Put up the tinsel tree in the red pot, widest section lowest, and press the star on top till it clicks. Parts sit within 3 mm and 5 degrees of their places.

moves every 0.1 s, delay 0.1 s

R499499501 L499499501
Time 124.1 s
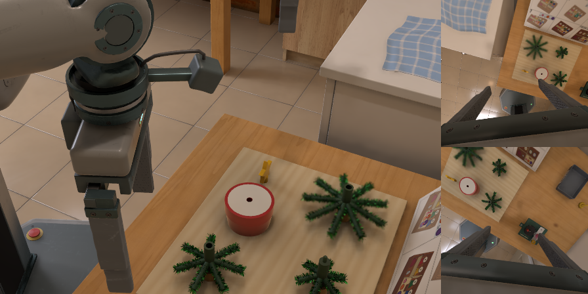C541 R474619350500600500495500400128e399546309 L523602449500600500495500400128e497550529

B502504500
B506516500
B511531499
B515543499
B518550500
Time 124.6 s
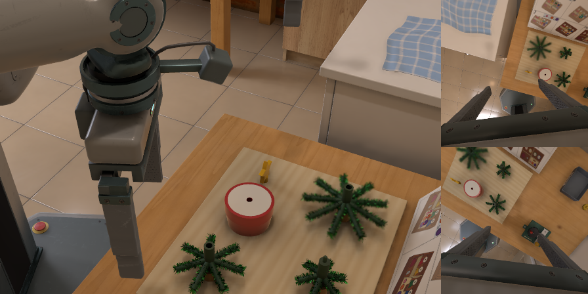C541 R480619364500600500495500400128e404545321 L529602463500600500495500400128e502550540

B519552500
B517549499
B514540499
B509526500
B504511500
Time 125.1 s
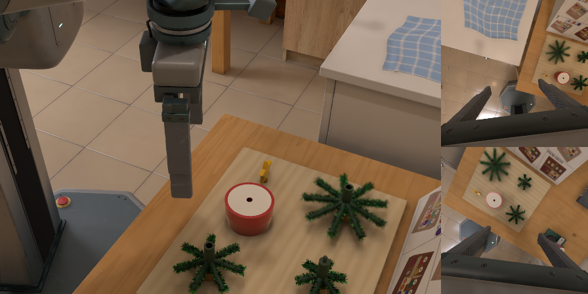C541 R489619385500600500494500400128e413546344 L538602484500600500494500400128e512550562

hold
hold
hold
hold
hold
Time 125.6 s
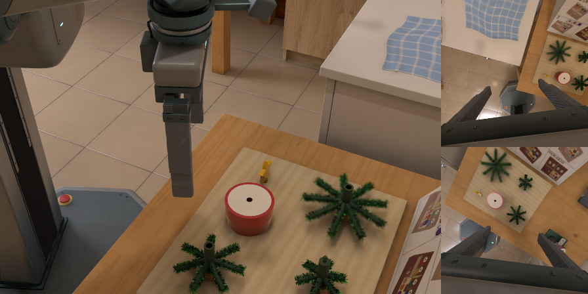C541 R488619383500600500494500400128e413546344 L538602482500600500494500400128e512550563

hold
hold
hold
hold
hold
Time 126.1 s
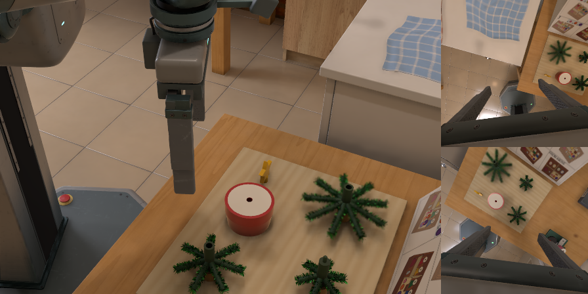C541 R489619384500600500494500400128e414546344 L538602483500600500494500400128e512550563

hold
R509505506500508500460
R520511510500516500460
R532518516500522500460
R539522519500523500460
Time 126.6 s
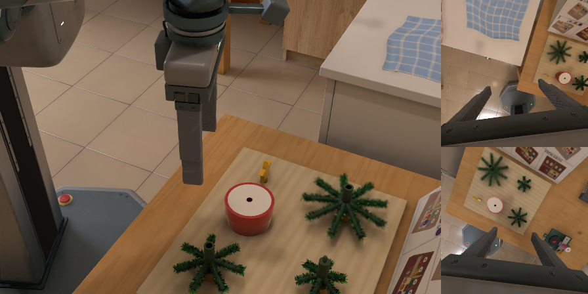C541 R495623386499600500479500402083e421540348 L538602483500600500494500400128e512550563

R543524521500523499460
R544525521500523499482
R544525521500523499500
R544525521500523499500
R545525522500523499500e554503525
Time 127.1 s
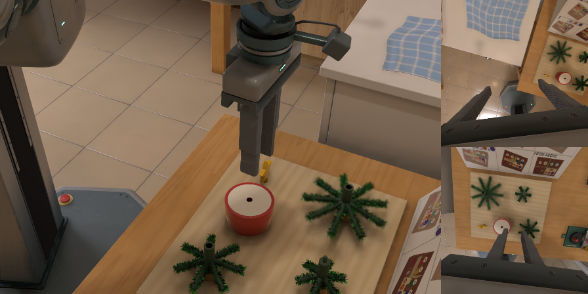C541 R515635395499600500445499416036e446533360 L538602483500600500494500400128e512550563

R545525522500523498500e552518517
R544525522500523498500e550525514
R544525521500523499500e548528514
R544525521500523499500e547527518
R543525521500523499500
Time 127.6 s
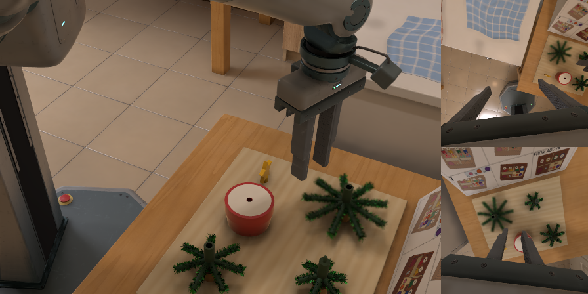C541 R536647405499600499419499441036e468542369 L538602483500600500494500400128e512550563

R539525519500523499500e540521524
R533523517500522498500e534524518
R523520511500516498500e524523510
R514516506
R506509503501503499500
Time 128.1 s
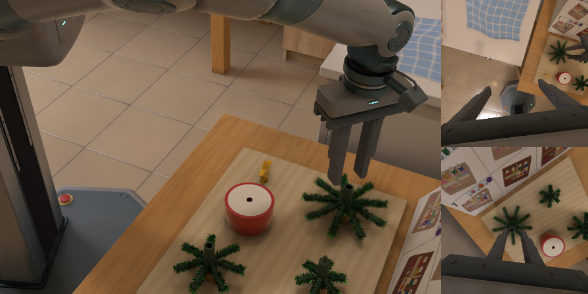C541 R549657411499600500406499466036e482551376 L538602483500600500494500400128e512549563

hold
hold
hold
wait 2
R498498502
R498497502
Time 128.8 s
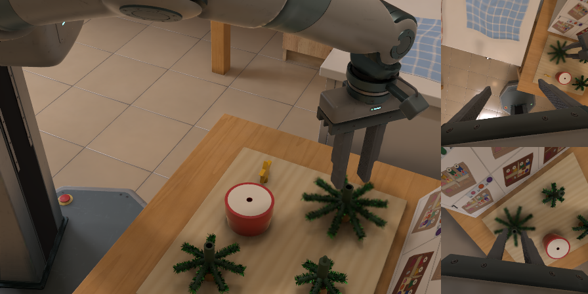C541 R550658411500600500406500467036e482551376 L538602483500600500494500400128e512549563

hold
hold
hold
R500509500
R500519500
R500523500
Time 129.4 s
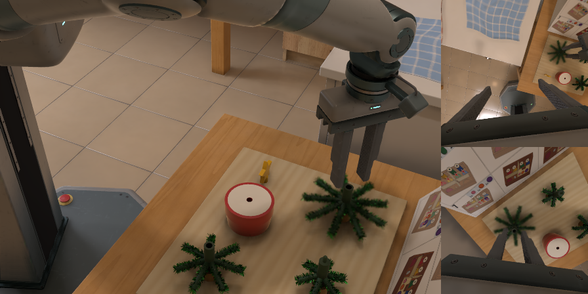C541 R550661411500600500406500467036e483553376 L538602483500600500494500400128e512549563

R499518500
R499511501
R498506501
hold
hold
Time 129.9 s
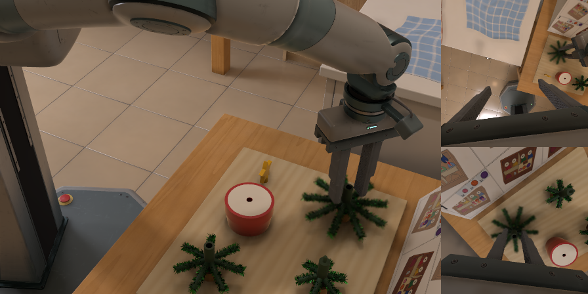C541 R550667411500600500406500467036e485555376 L538602483500600500494500400128e512549563

hold
R500499501499500500464
hold
hold
hold
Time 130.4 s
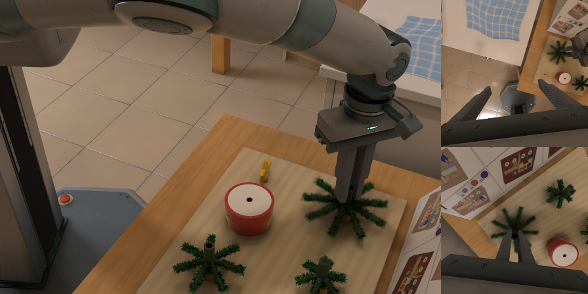C541 R550667411500600500406500467015e485555377 L538602483500600500494500400128e512549563

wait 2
R498486501
R496473501
R485465501
R472466500
R457473498
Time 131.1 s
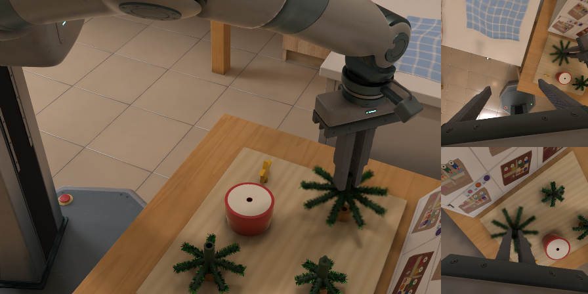C541 R544656411500600500406500467015e479549375 L538602483500600500494500400128e512549563

R447481498
R441489498e464489475
R440493498
R443496498
R448499498
